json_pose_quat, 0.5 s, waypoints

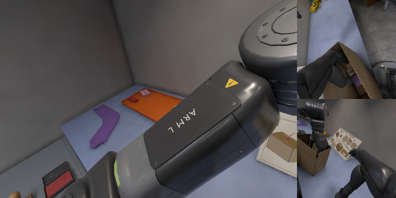R 385 -402 1038, 0 42 -91, 61 72 33, 96, tips 14 -27 114, 21 121 114, 4 121 116, -13 122 112, -28 116 93. L 299 -186 938, -19 28 -94, -55 77 33, 45, tips 15 -17 124, 23 -77 125, 6 -77 125, -10 -40 65, -21 -39 59. Base. Head 64 24. Camera 155 79 1239, 29 82 -49, 88 -43 -21
{"right": {"position": [0.385, -0.402, 1.038], "rotation": [0.068, -0.315, -0.925, -0.203], "gripper": 0.096, "thumb": [0.014, -0.027, 0.114], "index": [0.021, 0.121, 0.114], "middle": [0.004, 0.121, 0.116], "ring": [-0.013, 0.122, 0.112], "little": [-0.028, 0.116, 0.093]}, "left": {"position": [0.299, -0.186, 0.938], "rotation": [0.049, 0.300, -0.939, -0.162], "gripper": 0.045, "thumb": [0.015, -0.017, 0.124], "index": [0.023, -0.077, 0.125], "middle": [0.006, -0.077, 0.125], "ring": [-0.010, -0.040, 0.065], "little": [-0.021, -0.039, 0.059]}, "base": [0.000, 0.000, 0.000], "head": [1.121, 0.420]}

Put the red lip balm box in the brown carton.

{"right": {"rotation": [0.067, -0.315, -0.925, -0.203], "thumb": [0.015, -0.027, 0.114], "ring": [-0.013, 0.121, 0.112], "little": [-0.029, 0.117, 0.091]}, "left": {"position": [0.301, -0.172, 1.060], "rotation": [0.051, 0.308, -0.936, -0.162], "gripper": 0.046, "thumb": [0.015, -0.016, 0.124], "ring": [-0.010, -0.040, 0.066], "little": [-0.021, -0.040, 0.059]}}
